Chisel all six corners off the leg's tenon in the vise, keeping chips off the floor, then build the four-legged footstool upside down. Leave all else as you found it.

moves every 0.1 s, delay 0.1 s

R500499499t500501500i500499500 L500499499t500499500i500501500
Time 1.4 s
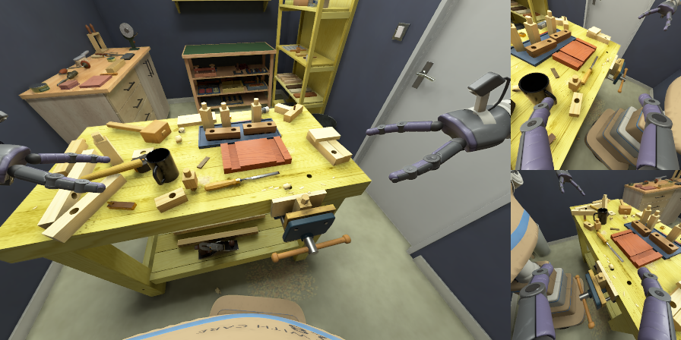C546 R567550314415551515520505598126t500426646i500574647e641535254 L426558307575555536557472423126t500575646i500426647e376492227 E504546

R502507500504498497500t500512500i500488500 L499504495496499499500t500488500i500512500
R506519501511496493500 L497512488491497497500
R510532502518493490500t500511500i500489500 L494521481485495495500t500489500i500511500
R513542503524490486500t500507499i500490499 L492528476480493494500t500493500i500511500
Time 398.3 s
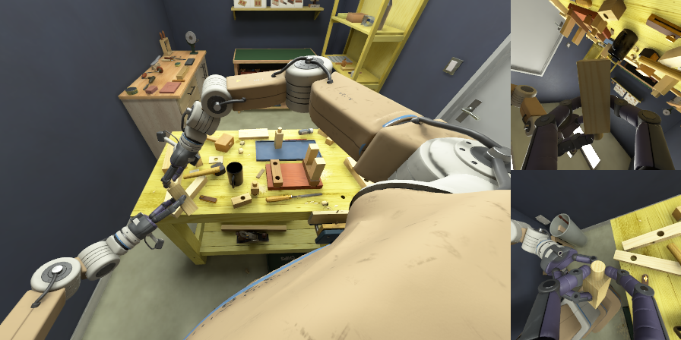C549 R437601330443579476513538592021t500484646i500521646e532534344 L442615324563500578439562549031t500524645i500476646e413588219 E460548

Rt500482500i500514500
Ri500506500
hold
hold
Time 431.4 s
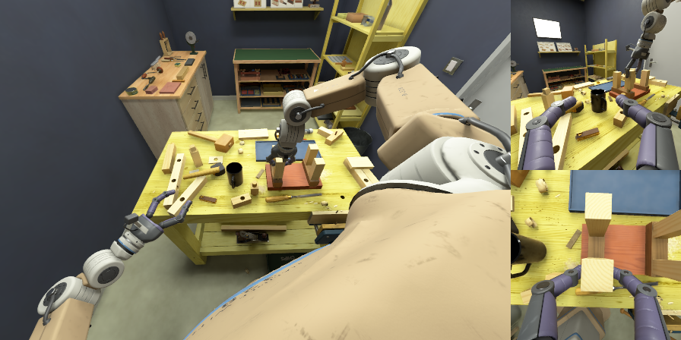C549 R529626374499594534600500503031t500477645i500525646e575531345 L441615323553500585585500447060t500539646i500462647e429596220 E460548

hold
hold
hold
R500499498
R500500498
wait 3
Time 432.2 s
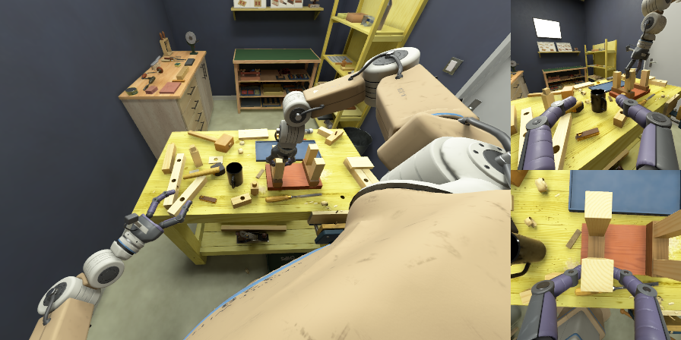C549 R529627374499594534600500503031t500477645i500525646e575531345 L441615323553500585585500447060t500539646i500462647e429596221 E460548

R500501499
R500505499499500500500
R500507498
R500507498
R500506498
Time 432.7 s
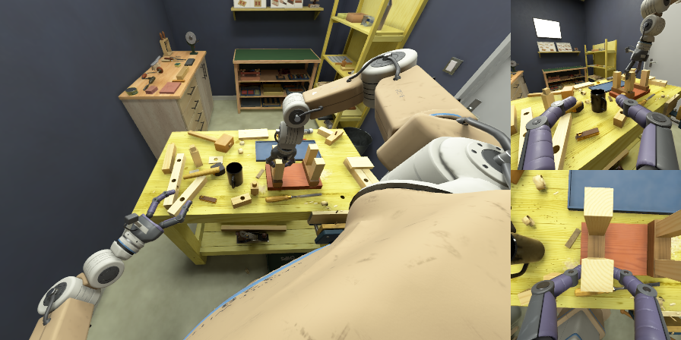C549 R529629374499594533600500503031t500477645i500525646e574532345 L441615324553500585585500447060t500539646i500462647e429596221 E460548

R500505498
R500503498
R500503498
Re500506500
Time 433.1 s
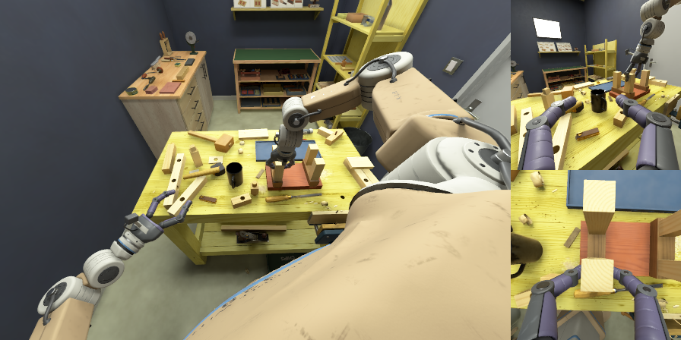C549 R529631374499594533600500503031t500477645i500525646e574534346 L441615324553500585585500447060t500539646i500462647e429596221 E460548

R501503498
hold
hold
R501502498t500513495i500479493 L493509495501503510500t500495500i500505500
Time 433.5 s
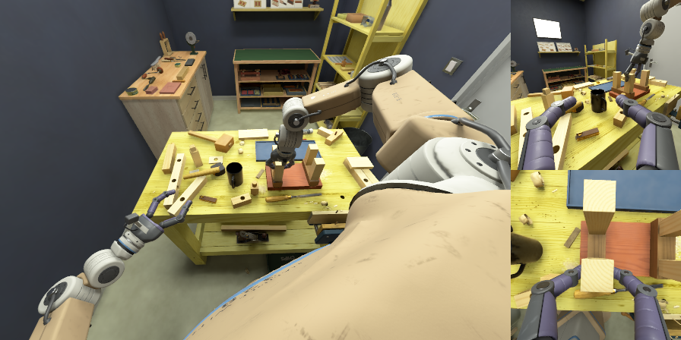C549 R528631374498594534600500504031t500477645i500525646e574535346 L441615324553500585585500447060t500539646i500462647e429595221 E460548

R501500498t500500499i500499500 L486520490502506521500
Rt500498500i500502500 L479531484503508530500i500505500
Rt500497500i500504500 L475537480504510536500t500499500i500502500
Rt500491500i500508500 L475538478504511538500t500493499i500510498
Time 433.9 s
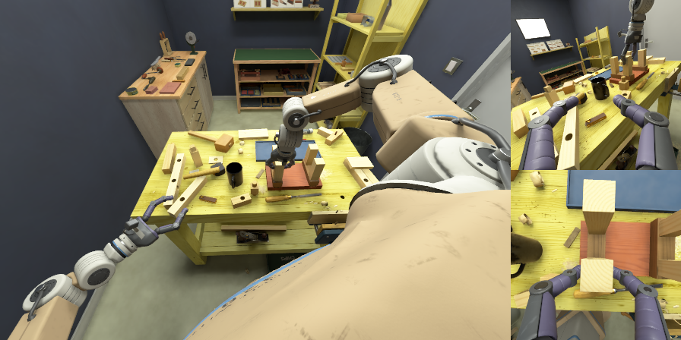C549 R529631374499594533600500504035t500475645i500526646e574535346 L436624320557513581578523442052t500534646i500466647e420591221 E460548

R500496498t500490500i500509500 L475538476504512540500t500497500i500502500
R500479498t500492501i500506501 L479535474504513539500t500493499i500510498
R500462497t500497501 L482533472504515538500t500501501i500498501
R500455491i500500501 L484533469504516537500
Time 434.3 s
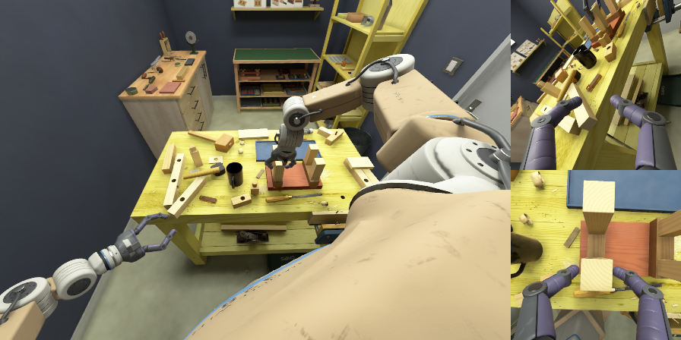C549 R529629374498594533600500504052t500465645i500534646e576533345 L426642310555540573541563434042t500530645i500471646e411588218 E460548

R500459484500500499500t500501500i500499500 L485532467505517537500
R501469472 L487531465504519536500
R501480464e495484499 L489529463504520535500e498511470
R501490475e493487500 L490527460503521534500i500499500
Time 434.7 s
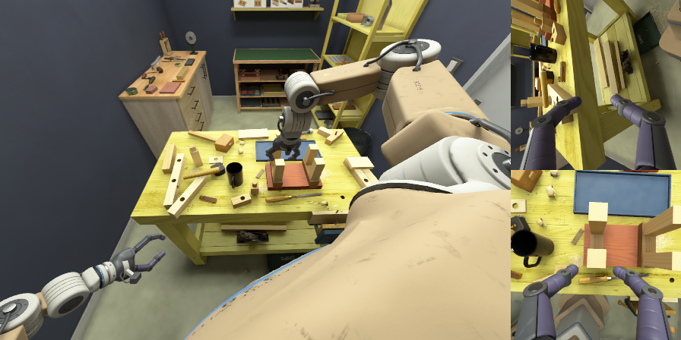C549 R529612367498594534600500504053t500465646i500534647e579527344 L419657297544564563485575435045t500531646i500470647e409592207 E460548

R501496490 L491525457502522534500
L492522453501524533500
L494519452499525530500
L496516448497526528500
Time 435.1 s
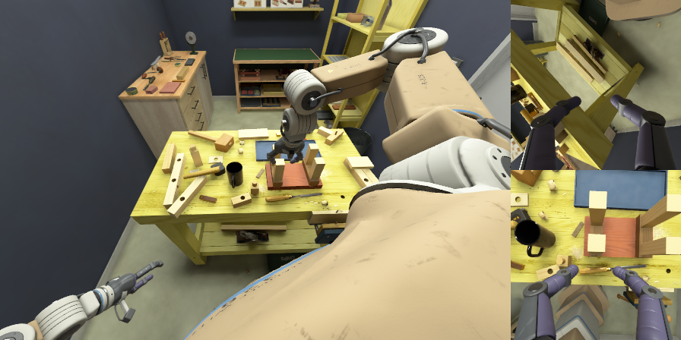C549 R529610362499594533600500504052t500465646i500534647e578523344 L414668279527580554431555452045t500531646i500469647e407595190 E460548

L497512447496526526500
L499510445495527525500
L500509446494527524500
L502507446493527522500
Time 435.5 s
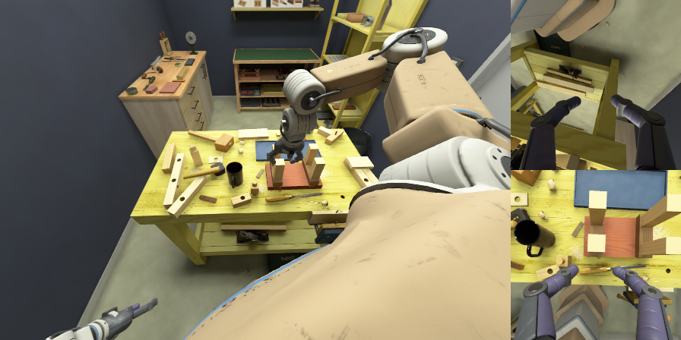C549 R529610362499594533600500504052t500465646i500534647e577523344 L413674256511591541403519484045t500531646i500469647e404592175 E460548

L503507445493529521500
L505506447493530520500
L508505446492532519500
L509504446491533518500
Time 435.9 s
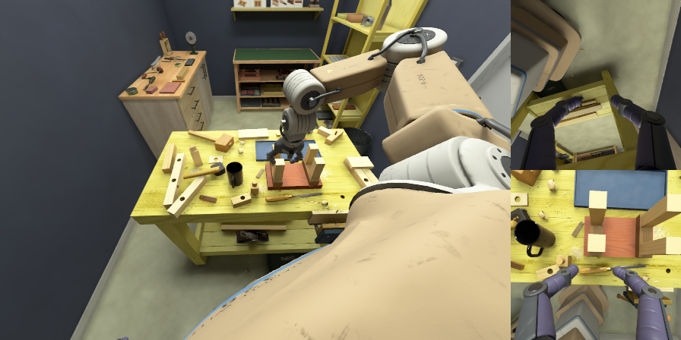C549 R529610362499594533600500504052t500465646i500534647e577523344 L413678233496595530404488526045t500531646i500469647e401586162 E460548

L510504447491532517500
L509503456492527513500
L506502468494520510500
R500499499 L503501483497511506500
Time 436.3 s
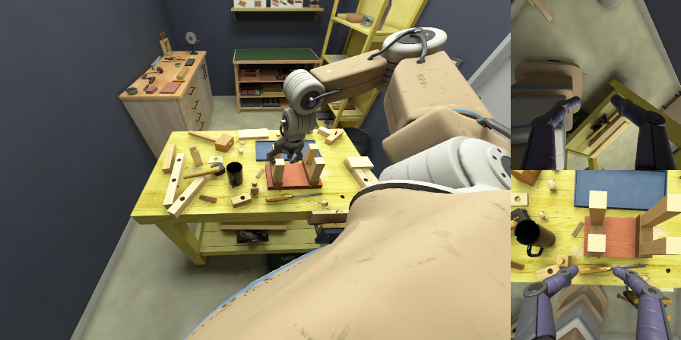C549 R529610362499594533600500504052t500465646i500534647e577523344 L417680212485597521430475566045t500531646i500469647e401580153 E460548

hold
L501499499
hold
B500501499
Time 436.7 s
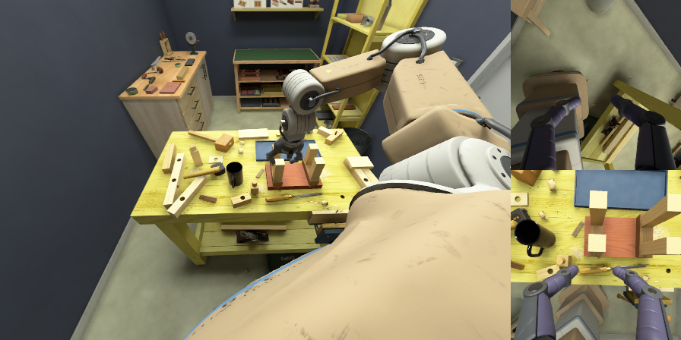C549 R529610362499594533600500504052t500465646i500534647e577523344 L418680208482596520438473574045t500531646i500469647e402580151 E460548

B498506492
B494515478
B490526463
B486536450
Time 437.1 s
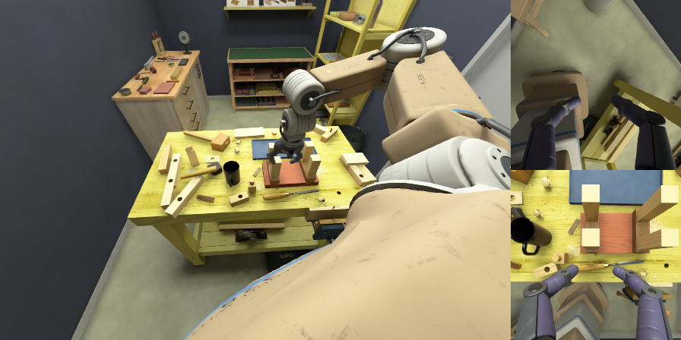C549 R529610361499594533600500504052t500465646i500534647e575523345 L417680207482596520438473574045t500531646i500469647e403580149 E460548

B484543440
B483547433
B483549431
B483548433
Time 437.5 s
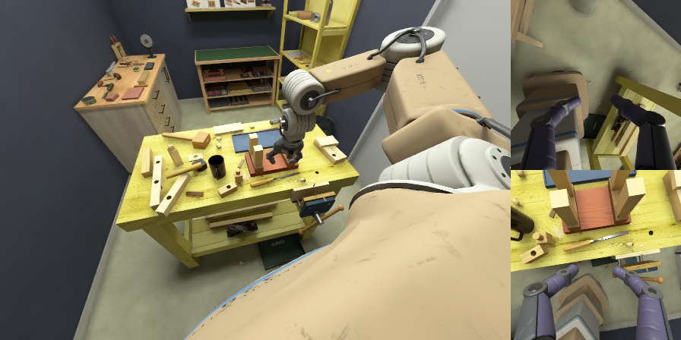C548 R529610362499594533600500504052t500465646i500534647e575523349 L417680208482596520438473574045t500531646i500469647e405580151 E460548

B484544440
B487536450
B490526463
B494516476
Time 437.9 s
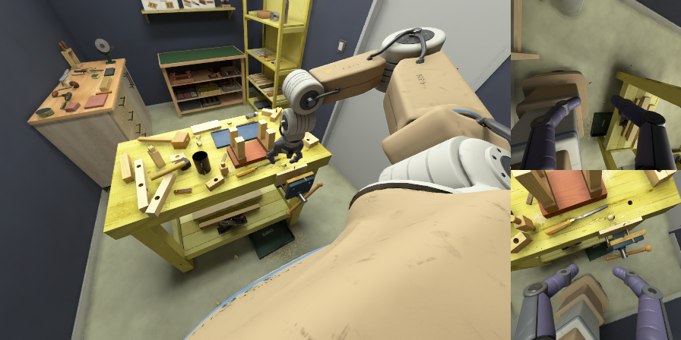C548 R529610362499594534600500504052t500465646i500534647e576523348 L418680209483596521438473573045t500531646i500469647e404580153 E460548

hold
hold
hold
hold
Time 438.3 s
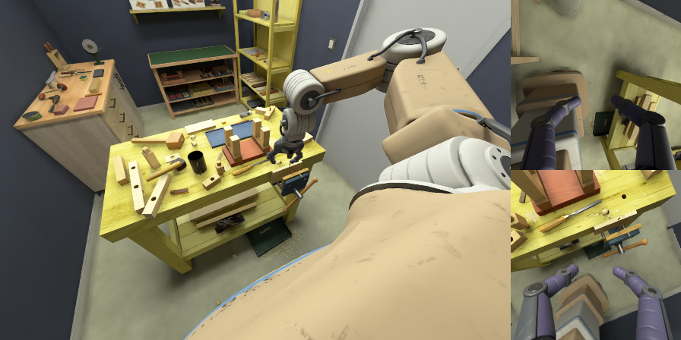C549 R529610362499594533600500504052t500465646i500534647e577523344 L418680208483596520438473574045t500531646i500469647e402580151 E460548

hold
hold
hold
hold
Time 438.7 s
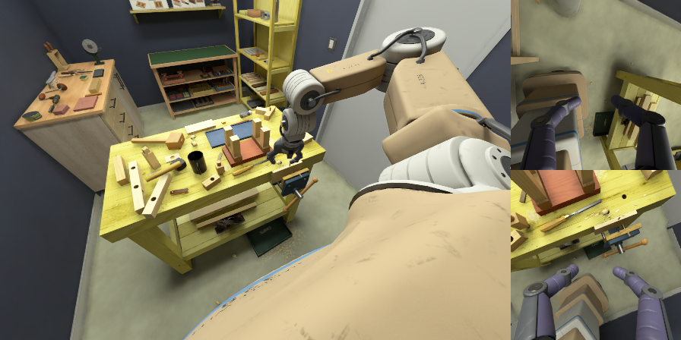C548 R529610362499594533600500504052t500465646i500534647e577523345 L418680208482596520438473574045t500531646i500469647e402580151 E460548

R499510493497500502500t500503500i500496500
R496523485494501504500t500510500i500495500
R494534478492502506500t500507500i500495500
R493541474490503508500t500505500i500494500
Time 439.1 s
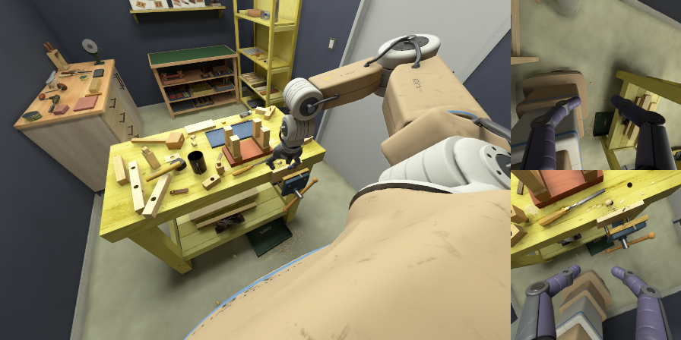C549 R528617358496596528600503503044t500471646i500531647e577526345 L418680208482596520438473574045t500531646i500469647e402580151 E460548

R493545474490505509500t500503500i500494500
R495547475490507511500i500496499
R497548476490510513500t500510497i500487496
R500549477491514514500t500503499i500494498
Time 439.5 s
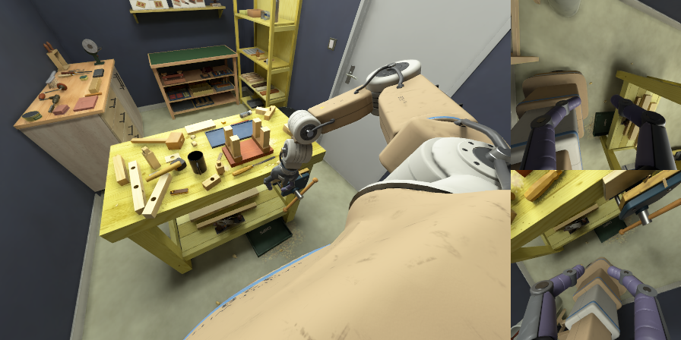C549 R524637347485598514598516493033t500475646i500525646e579537345 L418680208482596520438473574045t500531646i500469647e402580151 E460548

R506547477492516512500t500499501i500500501
R513545476493517510500i500505502
R520543474495519507500t500497501
R525540474497521504500
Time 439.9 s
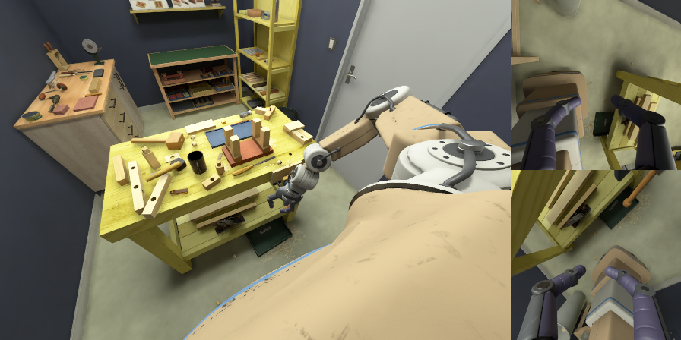C549 R527658337473596508590528467030t500476646i500523646e585549341 L418680208482596520438473574045t500531646i500469647e402580151 E460548

R530538475499526501500e509529486
R532535476501530498500
R527527481502526497500
R520518487502519498500
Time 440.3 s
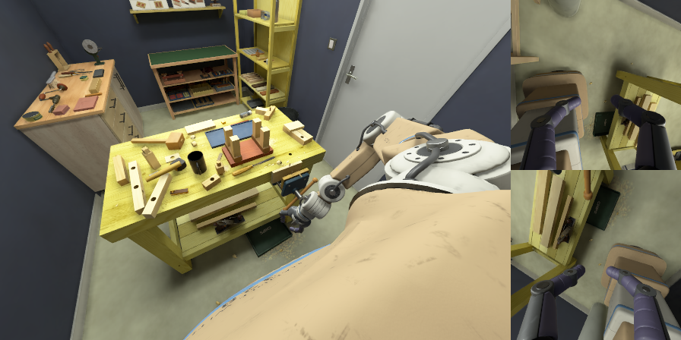C549 R540674327478596517571527435032t500476646i500524646e587561336 L417680208482596520438473574045t500531646i500469647e401580151 E460548

R511510492501511499500
hold
hold
hold
hold
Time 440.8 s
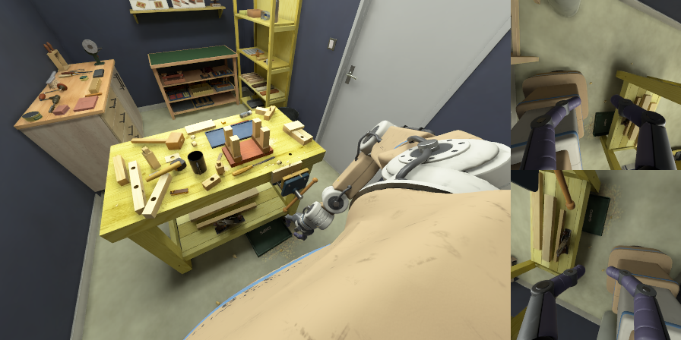C549 R543678325482596521562527427032t500476646i500524646e587566334 L417680208482596520438473574045t500531646i500469647e402580152 E460548

hold
R501499500
R501499501
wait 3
L501500499
R500502499e502504499 L501502499e500503500
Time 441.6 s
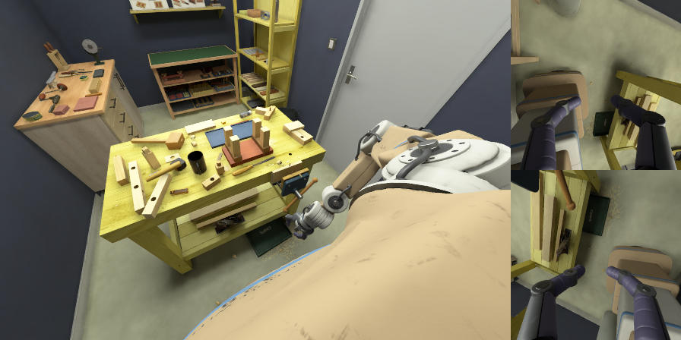C549 R544678325482596521562527427032t500476646i500524646e587566334 L418680208482596520438473574045t500531646i500469647e402580151 E460548

R501506499e503508498 L500505499e500507499
R501509499e504512497 L500508499e500510499
R500511499e504514497 L500511499e500513500
R501515499e504518497 L500515499e500517500
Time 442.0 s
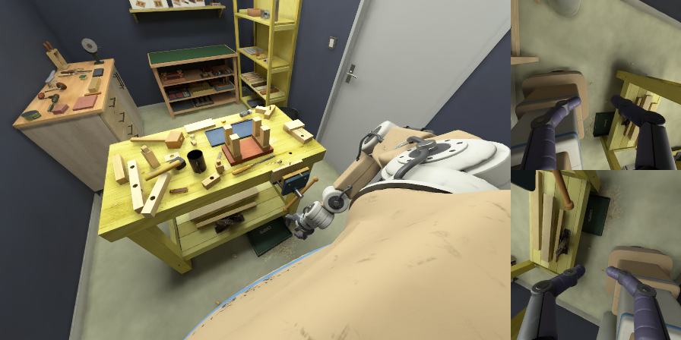C548 R544678325482596521562527427032t500476646i500524646e588566333 L418680208482596520438473574045t500531646i500469647e402580151 E460548

R500518499e503521498 L500519500e500520500
R500520499e503522498 L501521500e501522500
R500523499e502524497 L501523499e502523500
R501526500e501527497 L501526499e503525501
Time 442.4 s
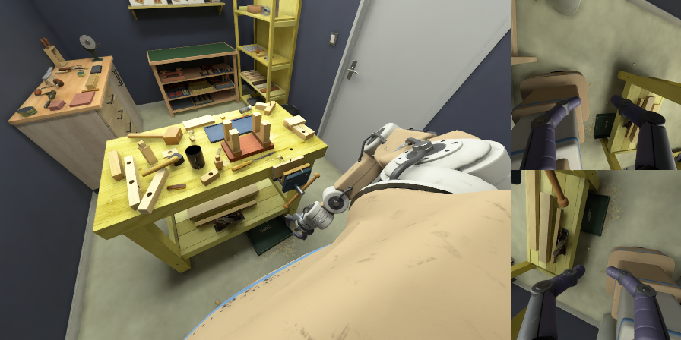C548 R544678325482596521562527427032t500476646i500524646e590567332 L418681208482596520438473574045t500531646i500469647e402580151 E460548

R501524499e501525497 L500524499e501524501
R500520499e502523498 L500521499e500521500
R500519499e502522499 L500520499e500521500
R500519499e501521499 L500519499e500521500
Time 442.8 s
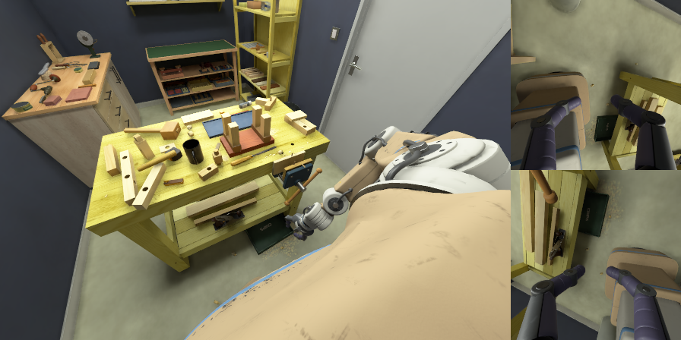C549 R544679325482596521562527427032t500476646i500524646e590568331 L418682208482596520438473573045t500531646i500469647e403581151 E460548

R501520499e501521499 L501519499e500520500
R501519499e502521499 L501519499e500520500
R500519499e502522499 L500520499e500521500
R500520500e501522499 L500520499e500521500
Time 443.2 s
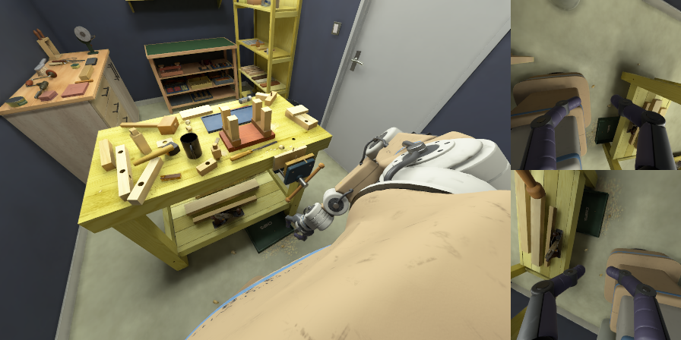C548 R544679325482596521562527427032t500476646i500524646e591569330 L418682208482596520438473574045t500531646i500469647e403581151 E460548

R501520500e501522499 L501520499e500521500
R501518499e502520499 L501519499e500520500
R501518499e501520499 L500518499e500520500
R500521499e500522499 L500521499e501521500
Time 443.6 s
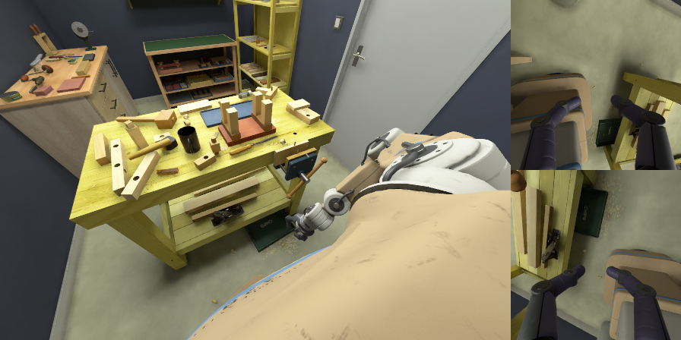C549 R544679325482596521562527427032t500476646i500524646e592569330 L418682207482596520438473574045t500531646i500469647e403581151 E460548

R500519500e501521499 L500519499e500520500
R500519499e501521499 L500519500e500521500
R501519499e501521499 L500519500e500521500
R501519499e501521499 L501520499e500521500
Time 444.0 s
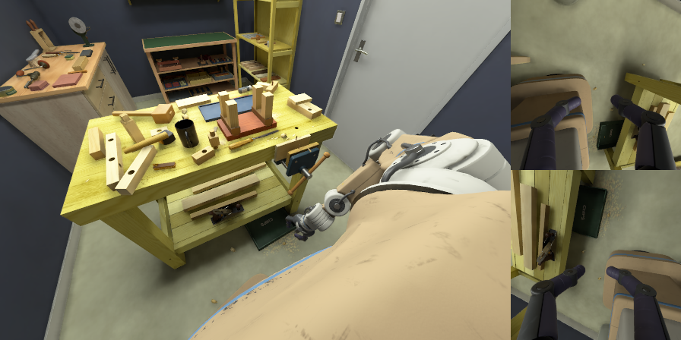C548 R544680324482596521562527427032t500476646i500524646e593569329 L418682207482596520438473574045t500531646i500469647e403581150 E460548

R501519499e501521500 L501519499e500520500
R500519500e501521500 L500519499e499520500
R500520500e501522499 L500520499e500521500
R500520499e501522499 L500520499e500521500
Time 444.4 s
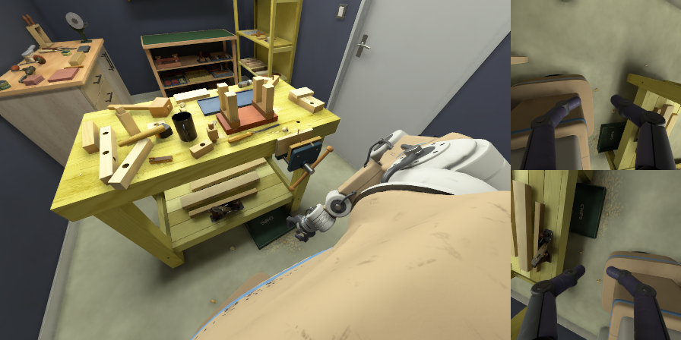C548 R545679324482596521562527427032t500476646i500524646e593569328 L419682206482596520438473574045t500531646i500469647e404581150 E460548

R500519499e501521500 L501519499e500521500
R501519499e501521500 L500520500e500521500
R501521499e501523499 L500521500e500522501
R500520500e501522499 L501520499e499521500
